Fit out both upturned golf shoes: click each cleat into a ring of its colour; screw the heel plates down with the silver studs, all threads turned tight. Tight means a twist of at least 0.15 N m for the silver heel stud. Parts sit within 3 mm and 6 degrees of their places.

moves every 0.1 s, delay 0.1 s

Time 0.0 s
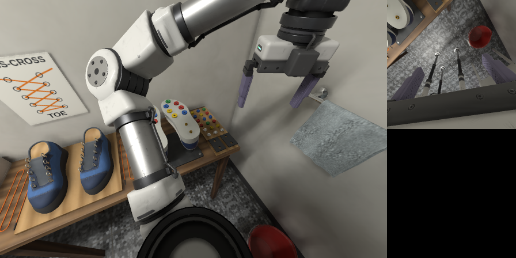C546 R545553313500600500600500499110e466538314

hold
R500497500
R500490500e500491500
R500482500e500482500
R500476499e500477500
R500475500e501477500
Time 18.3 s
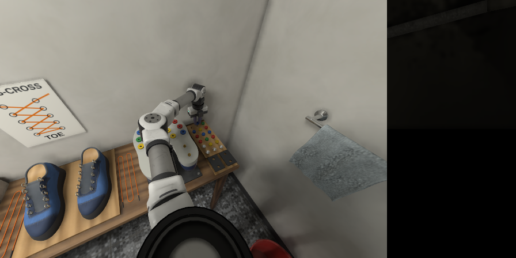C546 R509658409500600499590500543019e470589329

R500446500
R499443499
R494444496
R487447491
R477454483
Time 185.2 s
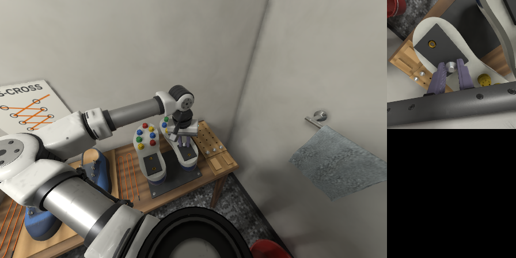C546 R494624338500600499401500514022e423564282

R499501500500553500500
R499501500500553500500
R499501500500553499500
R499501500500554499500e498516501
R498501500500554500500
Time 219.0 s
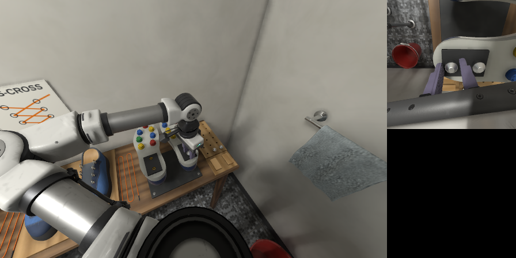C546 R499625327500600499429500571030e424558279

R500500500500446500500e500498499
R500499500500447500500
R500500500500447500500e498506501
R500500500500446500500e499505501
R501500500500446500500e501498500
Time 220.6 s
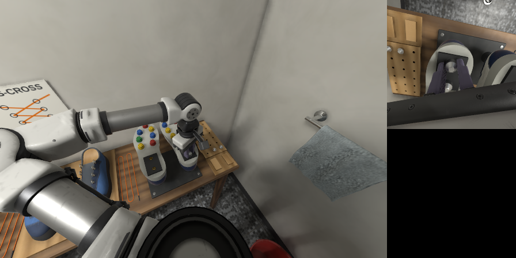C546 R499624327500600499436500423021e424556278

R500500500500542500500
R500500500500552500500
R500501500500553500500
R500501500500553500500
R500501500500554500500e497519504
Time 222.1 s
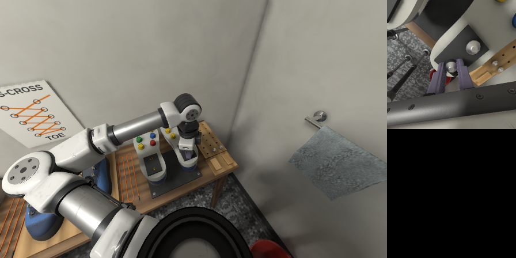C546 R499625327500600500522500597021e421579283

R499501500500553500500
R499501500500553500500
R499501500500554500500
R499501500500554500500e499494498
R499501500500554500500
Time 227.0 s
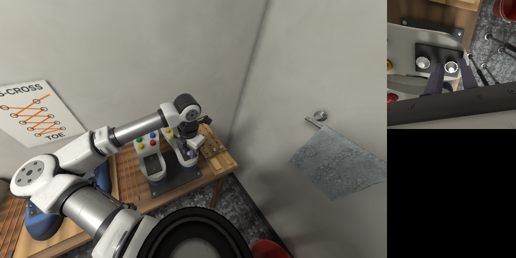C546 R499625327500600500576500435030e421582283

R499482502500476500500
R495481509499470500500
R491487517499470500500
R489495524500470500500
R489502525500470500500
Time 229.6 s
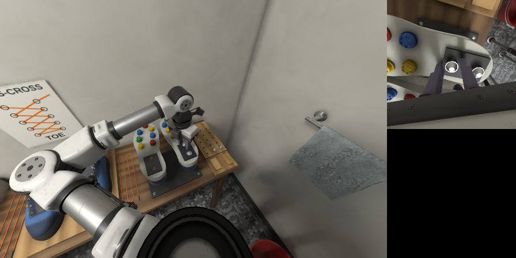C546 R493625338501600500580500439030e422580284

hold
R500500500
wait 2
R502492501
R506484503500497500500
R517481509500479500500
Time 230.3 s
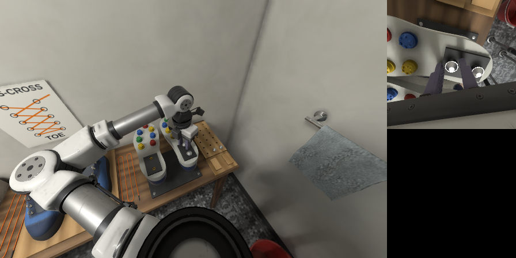C546 R494624338501600500579499439030e422579285

R527483516499459500503
R536488521499450500500
R540493523500448500500
R541498523500448500500
R541503523500448500500
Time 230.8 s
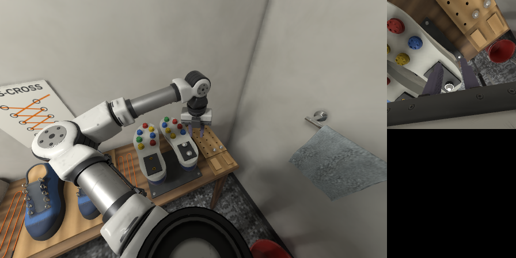C546 R508616347500600499600500502033e433568299

R539510522500448500500
R536518521500448499500
R530528517501447499500
R523537513501447500500
R514543509500448500500
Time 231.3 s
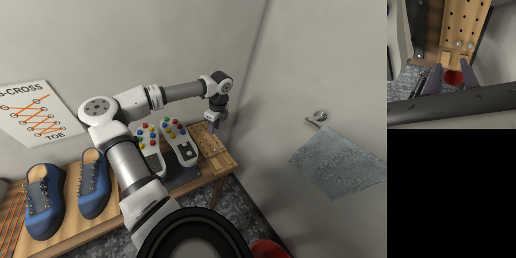C546 R528623358500600499556500583033e449564314

R508546505500448500500
R503547502500448500500
R501546500501452500500
R499542499501469500500
R500536499
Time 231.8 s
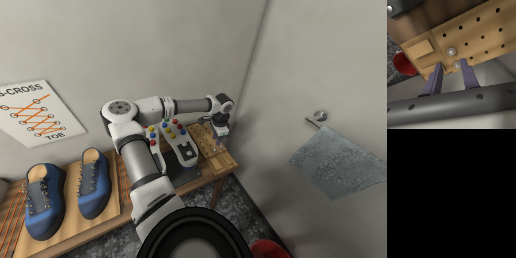C546 R532645360500600499474501597033e454571320

R500526500500498499500
R500516500
R499507500
R500502500
hold
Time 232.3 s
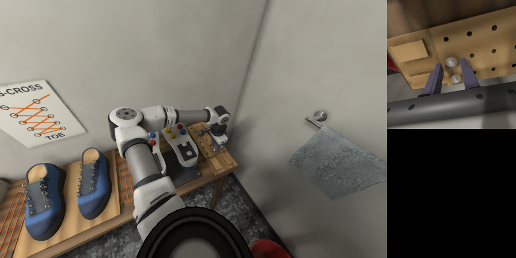C546 R532660360501600499456501590033e455577321

hold
R500507500
R500513500
R500513500
R500508500
R500504500
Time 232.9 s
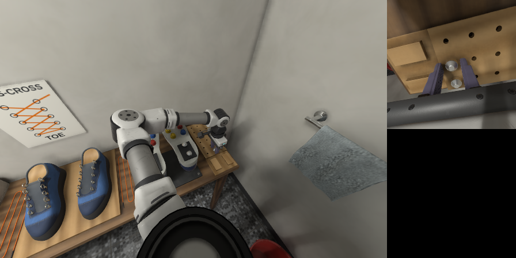C546 R532664360501600499456501590033e455579321

hold
hold
R500500500500500500467
hold
hold
hold
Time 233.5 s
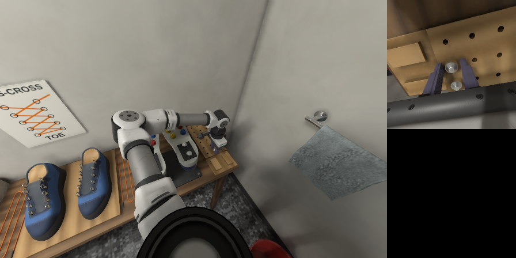C546 R532665360501600500456501590032e455580321

hold
hold
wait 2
R500490500
R500478500
R500464500
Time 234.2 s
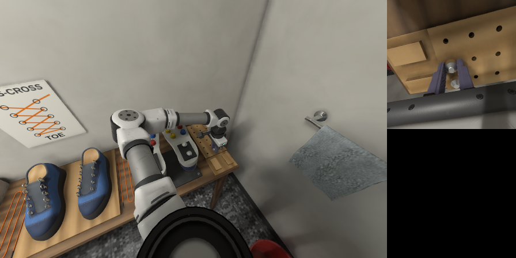C546 R532662360501600500456501590021e455579321

R500455500
R500448500
R499446499
R495446497
R489447494499497500500
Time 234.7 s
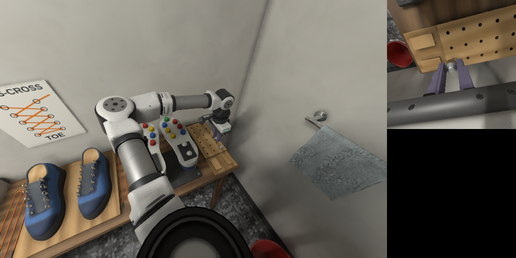C546 R532637360501600500457500590021e453566318

R479453489499482500500
R468462484499465500500e476475470
R459475479499453500500e467492466
R454486476499447500500e464498461
R452494475499445500500e465497456
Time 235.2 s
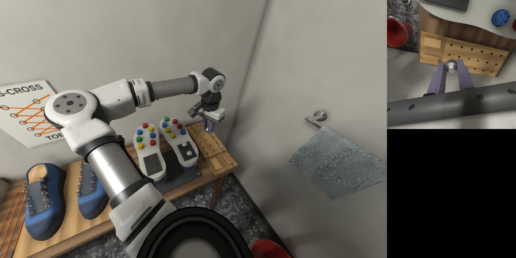C546 R516617352501600499416501555021e442555305

R451498474499445500500e467503455
R451500474499445500500e469502451
R450501474499445501500e475493447
R451501474499445501500e477502448
R451501474499444500500e480506447
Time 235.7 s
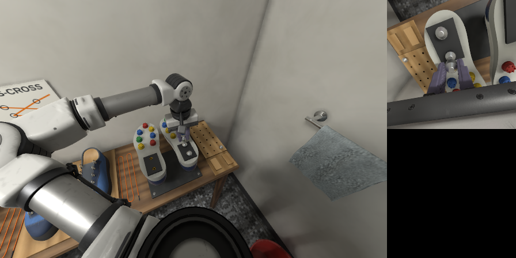C546 R490616338501600500409501458021e425554279

R450501475499444500500e486498444
R451502475499445501500e493489444
R457505477499445501500e494499452
R464507481500445501500e495507462
R476509488500445501500e499501475
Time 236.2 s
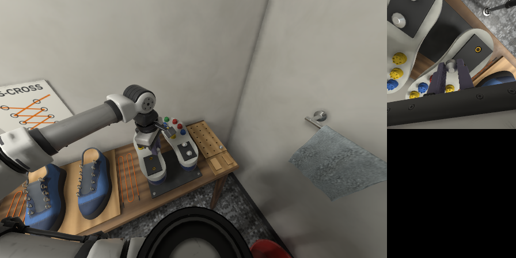C546 R466617325501600500489500401021e418554251

R488510493499449500500
R496507497499467500500
hold
hold
hold
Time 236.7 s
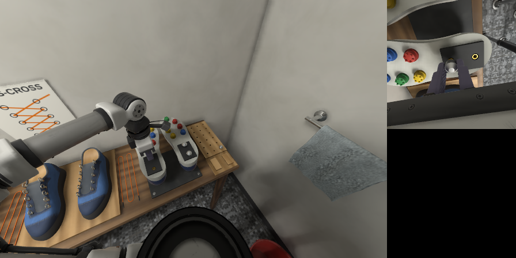C546 R461621322500600499547499412021e419552244

R499504500500500500500
R499508500
R500508500
R500506501
R500505500
R500504500
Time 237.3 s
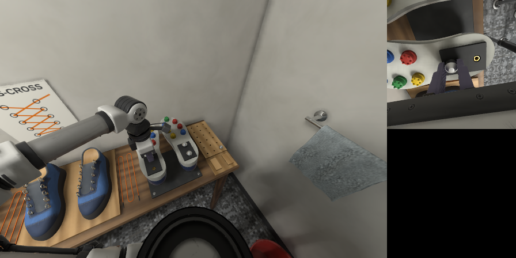C546 R461624323500600499547499412021e418553244

hold
hold
R500502500500521500500
R500502500500543500500
R500502500500552500500
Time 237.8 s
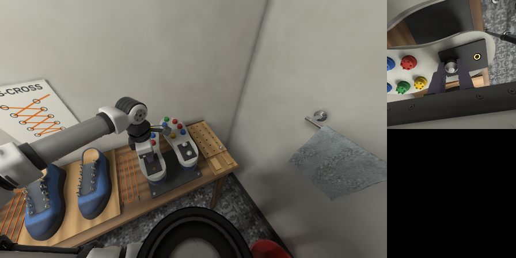C546 R461624323500600499528499404022e418554244

R500502500500553500500
R500502500500554500500e494520501
R500502500500554500500
R500502500500554500500
R500502499500554500500
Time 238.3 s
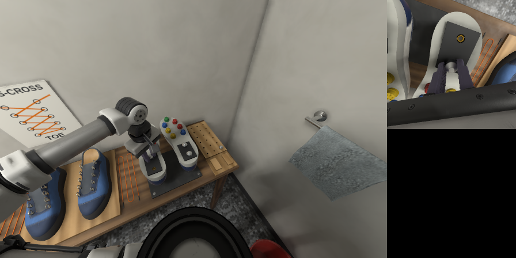C546 R461624323500600499437500422022e415563245

R500502499500554500500
R500502499500553500500
R500502499500553500500e497519501
R500502499500554500500
R500502499499554500500
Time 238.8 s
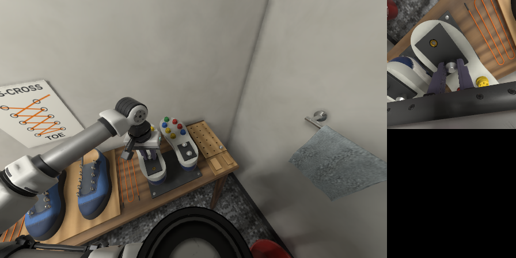C546 R461624323500600500400500508022e414571246

R499502499499554500500
R499502499500554499500
R499502499500554500500
R499502499499553500500
R499502499499553500500
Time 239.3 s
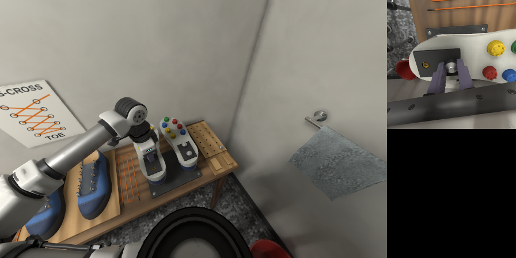C546 R461624323501600500450500587022e413577247

R499502499500554500500e501494499
R499502499500554500500
R499502499500554500500
R499502500500554500500
R499502500500553500500e500497499
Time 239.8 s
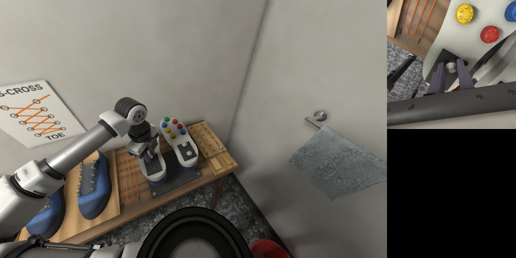C546 R461624323501600500544500590022e413578247

R499502500500553500500e501491499
R499502500500554500500
R499502500500554500500
R499502500500553500500
R499502500500550500510
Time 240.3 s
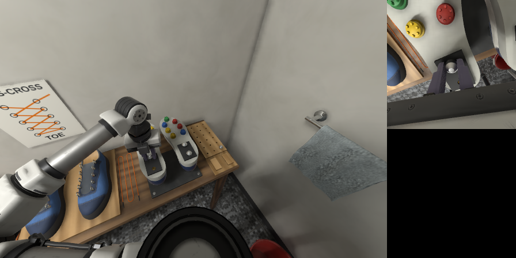C546 R461624323500600499599500515022e413578248

R500502500500532500509
R500502500500513500500
hold
R499501500
hold
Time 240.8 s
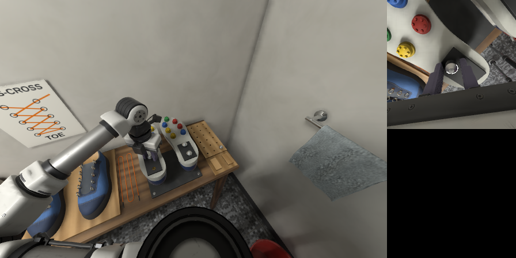C546 R461625323500600499597500477030e413581248

R500499500500496500500
R500500500500478500500
R500500500500459500500
R500500499500449500500
R500499500500447500500
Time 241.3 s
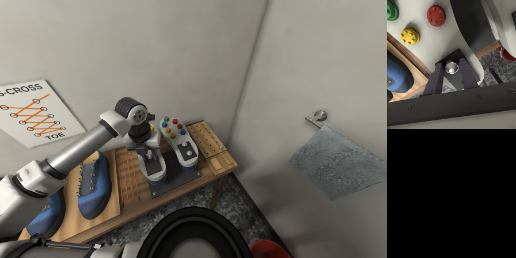C546 R461625323500600499599500517031e413579248

R500499500500446500500
R500500500500446500500
R500500500500447500500
R500500500500447500500
R500500500500447500500
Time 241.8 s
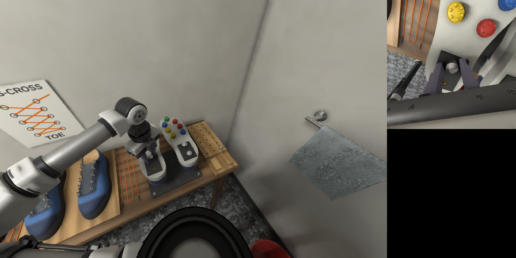C546 R461624323500600499541500591031e414573246

R500500500500447500500
R500499500500447500500
R500499500500446500500
R500500500500446500500
R500500500500447500500
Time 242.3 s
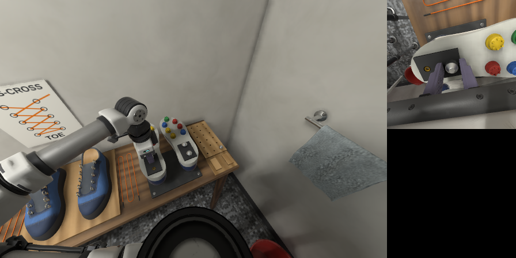C546 R461624322500600499447501585031e415566245

R500500500500447500500
R500500500500447500500
R500499500500447500500
R500499500500446500500
R500500501500446500500e502494501
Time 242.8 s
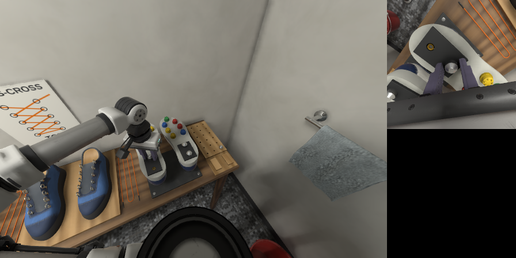C546 R461624322500600499401501514031e417557244

R500500500500447500500e499503501
R500500500500447500500
R500500500500447500500e501498500
R500500500500447500500e500501500
R500500500500450500500
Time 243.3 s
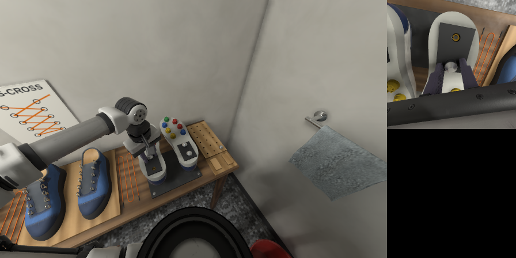C546 R461624323501600500441500419031e418554244

R500500500500468500500e502494500
R500499500500488500500
hold
hold
R500500500500500500482
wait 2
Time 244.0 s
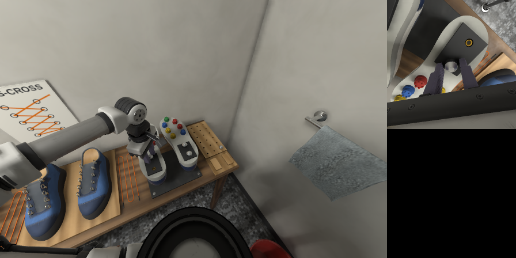C546 R461624323501600500476500403031e418553244

hold
hold
hold
R500500500500504500500
R500500500500522500500
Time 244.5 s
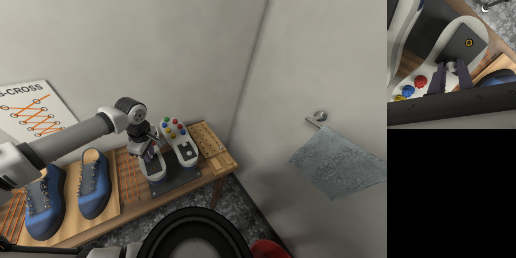C546 R461624323501600500475500403022e418553244

R500500499500542500500
R500500499500551500500
R500500499500553500500
R500501499500553500500
R500501499500553500500
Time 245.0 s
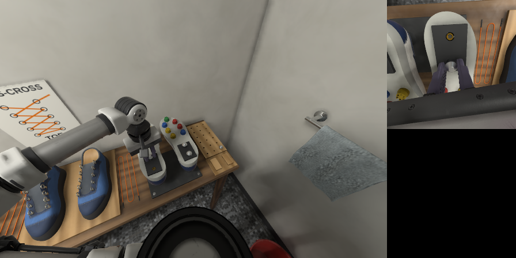C546 R461624323501600499414500450022e416560245

R500501499500553500500e496519502
R500501499500554500500
R499501499500554500500
R499501499500553500500
R499501499500553500500
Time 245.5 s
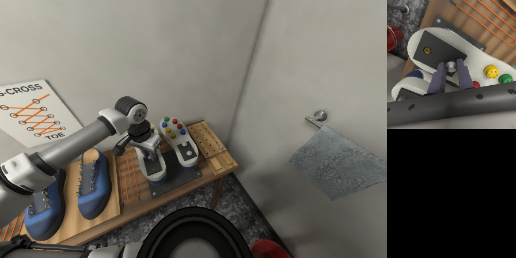C546 R461624323500600499406501535022e414568246

R499501499500553500500
R499501499500553500500
R499501499500554500500
R499501499500554500500
R499501499500553500500
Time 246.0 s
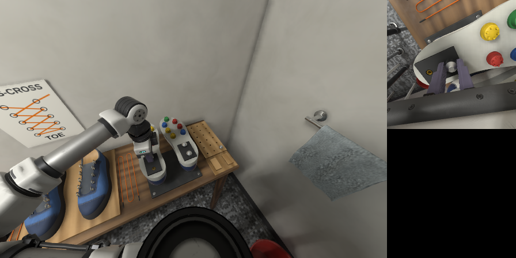C546 R461624323501600499486501599022e413575247

R499501500500553500500
R499501500500553500500e500497499
R499501500500553500500
R499501500500554500500
R499501500500554500500
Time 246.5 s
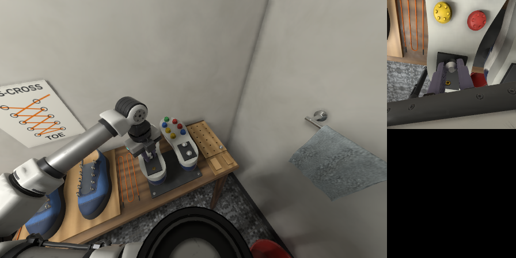C546 R461624323500600499574500567022e413577247

R499501500500553500500
R499501500500553500500
R499501501500550500510
R499501501500532500509
hold
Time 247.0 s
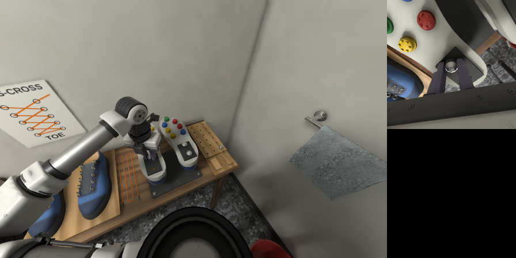C546 R461624323500600499598500481022e413582248

hold
R500501500
hold
R500500500500497500500
R500500500500479500500
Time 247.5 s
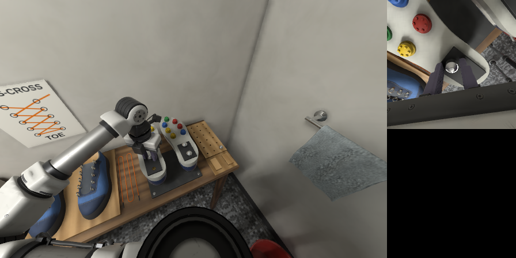C546 R461624323500600499597500477031e413582248

R500500500500458500500
R500500500500448500500
R500500500500447500500
R500500500500447500500
R500500500501447500500
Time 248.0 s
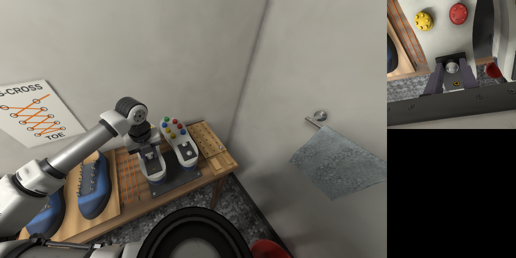C546 R461624323500600499585500553031e413579248

R500500500500446500500
R500500500500446500500
R500500500500447500500
R500500500500447500500
R500499500500447500500
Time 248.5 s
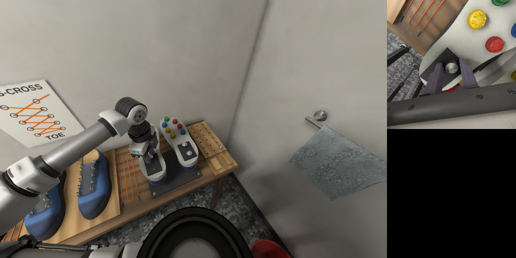C546 R461624323500600499513501599031e414572246

R500499500500447500500
R500500500500447500500
R500500500500446500500
R500500500500446500500
R500500500500447500500
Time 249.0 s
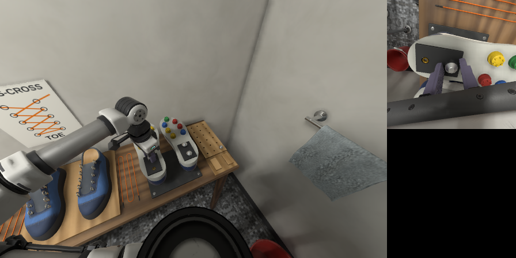C546 R461624323500600499419501558031e415565245

R500500500500447500500
R500500500500447501500
R500500500500447501500
R500500500500447500500e504487499
R500500500501446500500e500501499
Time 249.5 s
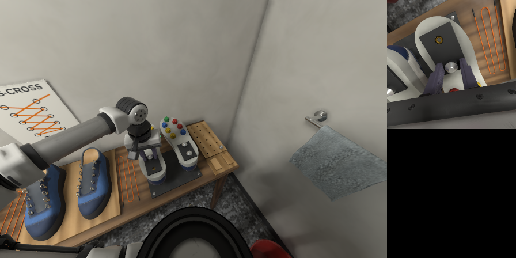C546 R461624323500600499403500475031e417556245

R500500500501446500500
R500500500500447500500e502495500
R500500500500451500500e499503501
R500500500500468500500
hold
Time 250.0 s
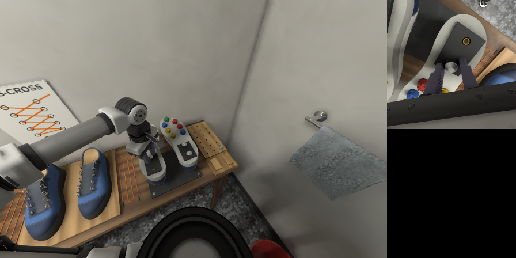C546 R461624323500600500465500406031e418555244

hold
hold
R500500501500500500482
hold
R500500500
hold
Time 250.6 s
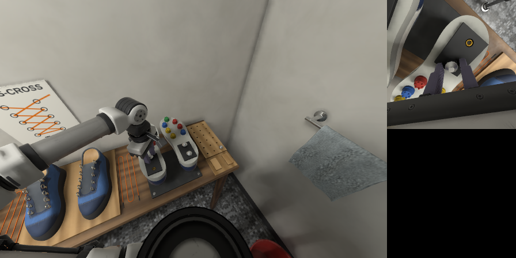C546 R461625323500600500476500403031e418555245

hold
hold
R500500500500512500500e498507500
R500500500500533500500
R500500500500548500500
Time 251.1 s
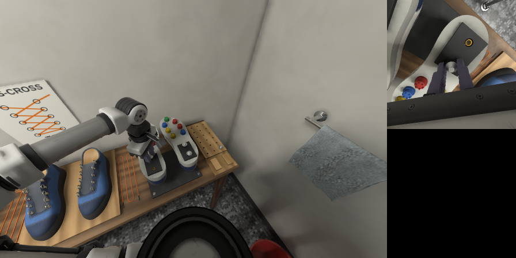C546 R461624323500600500470500405022e417556244

R500500500500552500500
R500500499500553500500
R500500499500553500500
R500500499500553500500
R500500499500553500500e496518501
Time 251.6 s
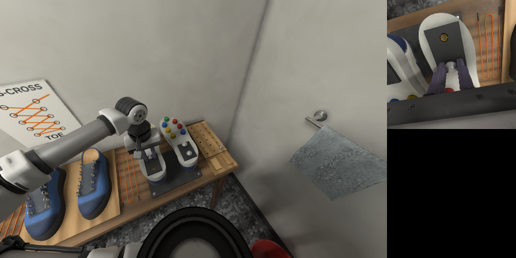C546 R461624323500600500406500467022e415564245

R500500499500554500500
R499500499500554500500
R499500499500553500500
R499500499500553500500
R499500499500554500500
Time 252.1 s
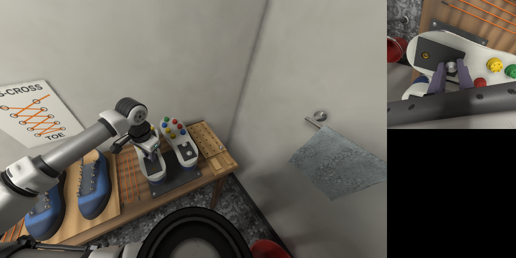C546 R461625323500600500420500560022e414572246

R499500499500554500500
R499500499500553500500
R499500500500553500500
R499500500500553500500
R498500500501553500500e501495498
